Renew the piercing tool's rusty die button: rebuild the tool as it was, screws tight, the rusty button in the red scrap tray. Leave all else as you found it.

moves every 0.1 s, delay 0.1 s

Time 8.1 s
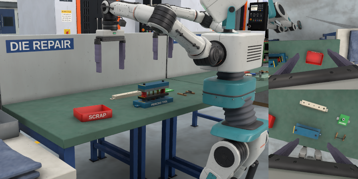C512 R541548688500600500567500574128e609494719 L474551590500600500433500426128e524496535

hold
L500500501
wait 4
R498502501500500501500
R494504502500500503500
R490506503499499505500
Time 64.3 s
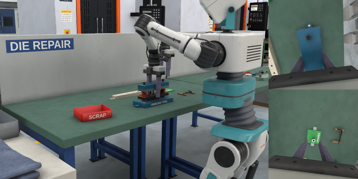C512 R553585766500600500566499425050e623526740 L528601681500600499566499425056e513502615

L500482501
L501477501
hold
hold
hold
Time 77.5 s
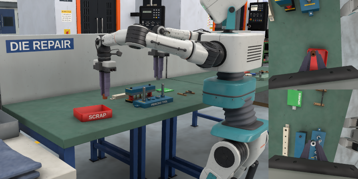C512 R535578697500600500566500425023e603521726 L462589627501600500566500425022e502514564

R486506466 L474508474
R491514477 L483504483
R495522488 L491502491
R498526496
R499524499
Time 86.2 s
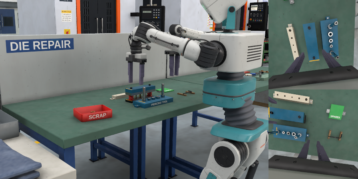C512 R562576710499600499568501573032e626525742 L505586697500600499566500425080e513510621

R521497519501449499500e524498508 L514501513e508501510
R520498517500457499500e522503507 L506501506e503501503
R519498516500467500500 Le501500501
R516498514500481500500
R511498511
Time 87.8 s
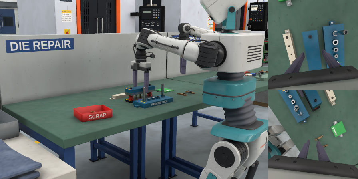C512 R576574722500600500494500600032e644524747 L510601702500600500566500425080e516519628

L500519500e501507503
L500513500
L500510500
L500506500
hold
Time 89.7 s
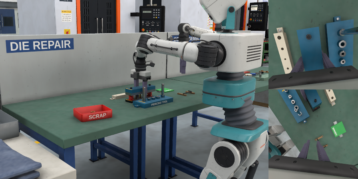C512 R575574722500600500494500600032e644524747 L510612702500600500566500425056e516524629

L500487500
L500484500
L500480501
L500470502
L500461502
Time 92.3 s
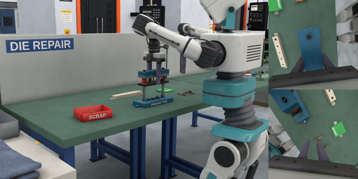C512 R575574722500600500494500600032e644524747 L528583681500600499566499425056e510501609

hold
L502488500
L503488500e502496499
Le502496499
Le501496498
Le501496499
Le501496499
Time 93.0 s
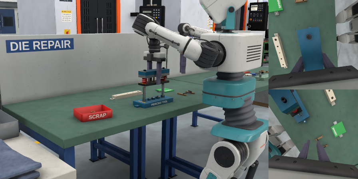C512 R575574722500600500494500600032e644524747 L529583681500600499566499425056e510501609

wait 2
L501491499e501497499
L500493499e500498497
L500494499e500499499
L501494499e501498500
L502495500e501498500
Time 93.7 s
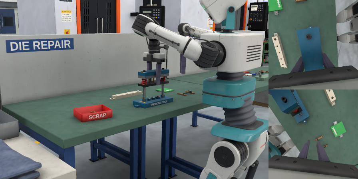C512 R575574722500600500494500600032e644524747 L528584680500600499566499425056e510502609

L502495500e500499499
L501495499e500499500
L501495500e501498500
L501495500e501498501
L501495500e501498501
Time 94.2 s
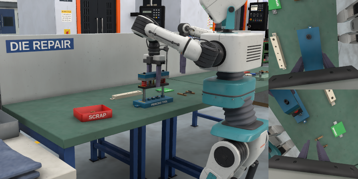C512 R575574722500600500494500600032e644524747 L528587680500600500566499425056e510503610

L501495500e500499499
L501495500e501499500
L501495500e501498500
L501495500e501497500
L501495500e500500501
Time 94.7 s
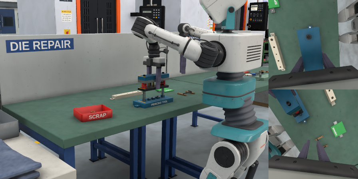C512 R575574722500600500494500600032e644524747 L528590680500600499566499425056e509504610

L501495500e500499500
L501495499e501498500
L501495500e501498500
L501495500e501499501
L501495500e501498501
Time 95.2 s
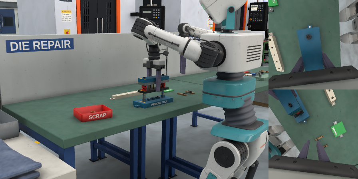C512 R575574722500600500494500600032e644524747 L528593680500600500566499425056e509506611

L501495500e501497500
L501495500e500499500
L501495500e500500500
L501495500e500500500
L501494500e501498500
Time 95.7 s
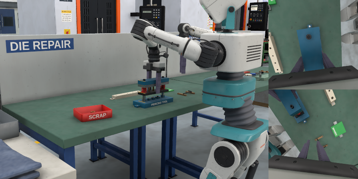C512 R575574722500600500494500600032e644524747 L528596680500600499566499425056e509507611

L501495500e501497500
L501495500e501498501
L501495500e501499502
L501495500e501499501
L501495500e501498501
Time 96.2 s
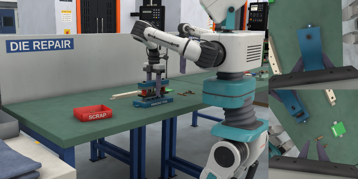C512 R575574722500600500494500600032e644524747 L528599680500600499566499425056e509508612

L501495499e500499500
L501495500e500499500
L501495500e501499501
L501495500e501499501
L501495499e501499502
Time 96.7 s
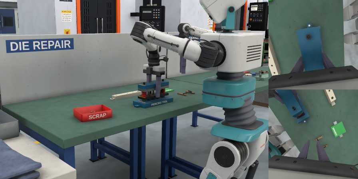C512 R575574722500600500494500600032e644524747 L528601681501600500566500425056e508510612

Le501498502
Le502498502
Le502498502
Le502498502
Le502498502
Le502498502
L501498499e502498503
L501509499500500500524e501500502
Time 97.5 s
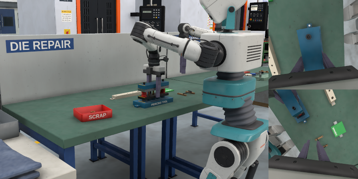C512 R575574722500600500494500600032e644524747 L528601681500600500566500425056e508510612

L501510499
hold
hold
hold
hold
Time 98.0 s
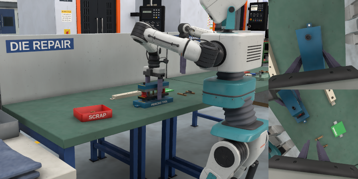C512 R576574722500600500494500600032e644524747 L528604681501600500566500425080e508510613

hold
hold
hold
hold
L500499500
L500495500
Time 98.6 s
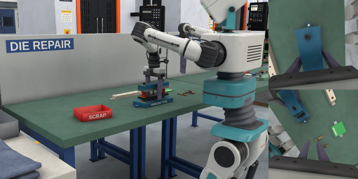C512 R576574722500600500494500600032e644524747 L528604680500600500566500425080e508510613

L500489500
L500477500
R500500499 L501466501
R496500496500499500500 L501459501
R491500492500497500500 L500457500
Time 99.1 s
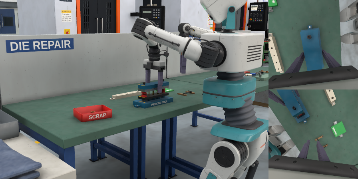C512 R575574722500600500494500600032e644524747 L529592681500600500566500425080e509506611

R483501485500496500500 L496464496e504482491
R474501477500495500500 L490474491500499500460
R467501471500495500500 L483485485500495500460
R463502468500495500500 L479494481499490500460
R462502467500495500500 L477499480499485500463
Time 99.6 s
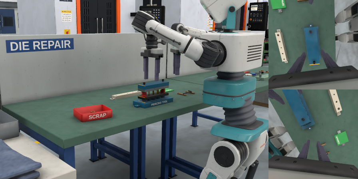C512 R562574710501600500485500599032e630523743 L523577676500600501570500429059e509498604

R463501467500495501500 L478501481500481500500
R467501470500495501500 L485504486500482500500
R472502475500494501500 L492508492500485500500
R482506485500495501500 L497510498500491501500
R491510493500497501500 L499510500
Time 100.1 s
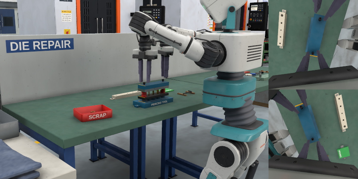C512 R544576694501600500475500597032e609522731 L515579668500600501588500453032e506499594

R497510498500498501500 L500506500
R499509499500499500476 L500502500500500500475
R500506500
R500503500
hold
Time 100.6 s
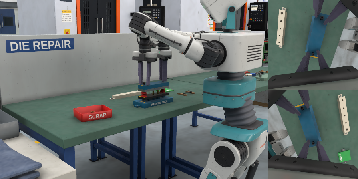C512 R542580693501600500472500596023e607524730 L514581668500600501589501454031e506500595

hold
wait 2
R501500500500500500504
L501500500499501499504
Le502497501
L501500500500500500500
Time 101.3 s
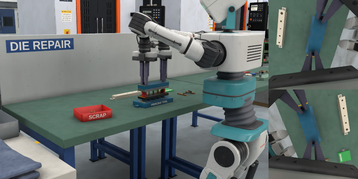C512 R542580693500600500473500596012e607524730 L514581668500600500588500453012e506500595

hold
hold
R501500500500524500500 L501499500500524500500
R501500500500548500500 L501498500500548500500
R501500500500555500500 L501498500500555500500e496509499
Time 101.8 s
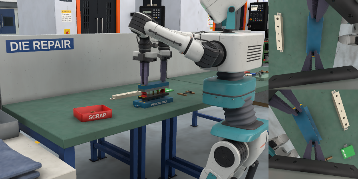C512 R542580693500600500498500600012e607524730 L514581668500600500574500433012e506500595

R501500500500555500500e501494500 L501498500500556500500
R501500500500556500500 L501498500500556500500
R500500500500556500500 L501498500500556500500
R500500500500555500500 L501498500500556500500e497507500
R500500500500556500500 L501498501500555500500
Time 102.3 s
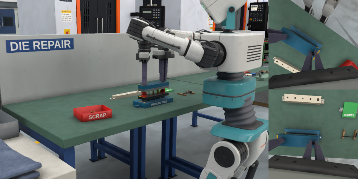C512 R542580693500600500586500550012e607522730 L514581668500600500476500403012e504506594

R500500500500556500500 L501498501500555500500
R500500500500556500500 L501498501500556500500e499505502
R500500500500556500500 L501498501500556500500
R500500500500556501500 L501498501500556500500
R500500500500555501500 L501498501500556500500e498506500
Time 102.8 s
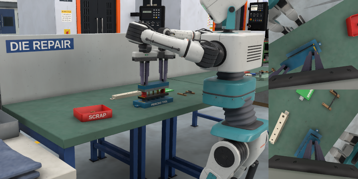C512 R543580693500600500585499448012e608520730 L514581668500600500403500474012e503510594

R500500500500555500500 L502498501500556500500
R500500500500556500500 L502498501500556500500e499505500
R500500500500556500500e501493499 L502498501500556499500
R500500500500556500500 L502498501500556499500
R500500500501556500500 L502498501500556499500
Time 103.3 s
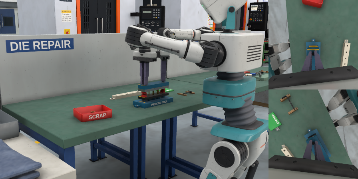C512 R543581693500600500495500400012e608518730 L514581668500600499431500573012e502513595

R500500500501556500500 L502498501500556499500e499504500
R500500500500556500500 L502498501501556499500
R500500500500556501500 L502498501501556500500
R500500500500556500500 L502498500500556500500e500502501
R500500500500555500500 L502498500500556499500
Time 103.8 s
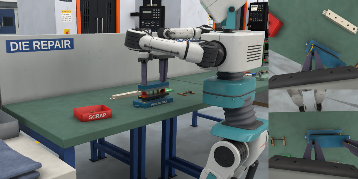C512 R543581693500600500410500457012e609514729 L514581668499600500531500595012e501517595

R500500500501555500500 L502498500500556499500
R500500500501556500500e501489497 L502498500500555500500e499503501
R500500500500554500510 L502498500500553500510
R500500500500542500500 L502498500500542499500
R500500500500528500500 L502498500500528499500
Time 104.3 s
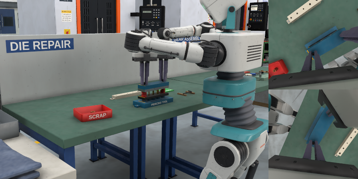C512 R543581693500600500417500555012e609510728 L514581668499600500597501523012e500519595

R500500500500514500500 L501499500500514500500
hold
hold
L500500500500500500500
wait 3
L499500500
L498501500
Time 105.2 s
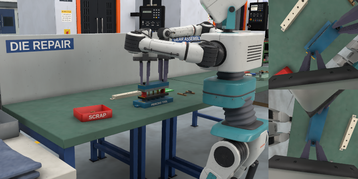C512 R542581693500600500428500569022e609509728 L515581668500600500600500504022e500520595

L498502500
hold
hold
R500500500500477500500 L500500500500476500500e501495500
R500500500500453500500 L500500500500452500500
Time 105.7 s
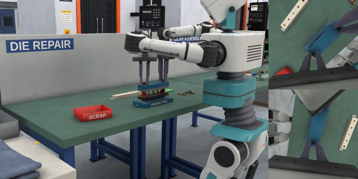C512 R542581693500600500425500566022e609509728 L514582668500600500600500509022e500520595

R500500500500445500500 L501499500500445500500
R500500500500444501500 L500500500500445500500e501494500
R500500500500444500500 L500500500500444500500
R500500500500444500500 L500499500500444500500
R500500500500444500500 L500500500500444500500e501495500
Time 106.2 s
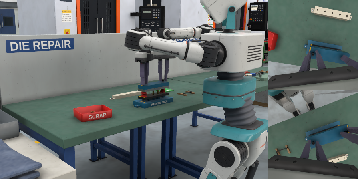C512 R543581693500600500406500467022e609513729 L514581668500600500541500591022e501517595

R500500501500444500500 L500500500500444500500
R500500500500444500500 L501500500500445500500e501495499
R500500499500444500500 L500500500500445500500
R500500499500444500500 L500500500500444500500e502492501
R500500500500445500500 L500500500500444500500
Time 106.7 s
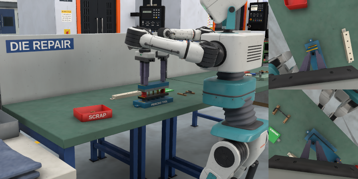C512 R543581693500600500485500401022e608517730 L514581668500600500439500580022e501515595

R500500500500445500500 L500500500500444500500
R500500500500444500500 L500500500500444499500e501495498
R500500500499444500500 L500500500500444500500
R500500500499444500500 L500500500500444500500e502492500
R500500501500444500500 L500500500500445500500
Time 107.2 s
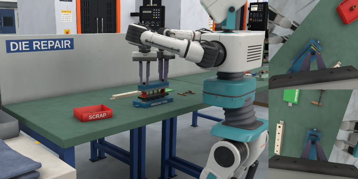C512 R543581693500600500579500439022e608520730 L514582668500600500401500484022e502511595

R500500500500444500500 L500499500500445500500
R500500499500444500500 L500500500500444500500e503492501
R500500500500445500500 L500500500500444500500
R500500500500445500500 L500500500501444500500
R500500500500444500500 L500500500500444500500e503492499
